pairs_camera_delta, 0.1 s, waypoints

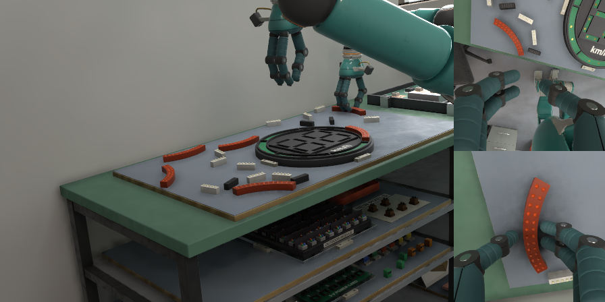R 388 -142 1933, 3 97 23, -80 16 -57, 28, tips 0 -23 145, 12 22 147, -12 22 147. L 129 -154 1269, 9 96 27, 62 -27 74, 24, tips 0 21 145, 12 -20 146, -12 -20 146. Base. Camera 463, -9 -96 -27

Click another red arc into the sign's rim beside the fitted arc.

R: position x=+0 y=+0 z=+0 rotation rx=+0.1 ry=+0.6 rz=+0.2 grip=-10 thumb thumb_x=+0 thumb_y=+4 thumb_z=+0 index index_x=+0 index_y=-5 index_z=+0 middle middle_x=+0 middle_y=-5 middle_z=+0 | L: position x=+0 y=+0 z=+0 grip=+1 thumb thumb_x=+0 thumb_y=+0 thumb_z=+0 index index_x=+0 index_y=+0 index_z=+0 middle middle_x=+0 middle_y=+0 middle_z=+0
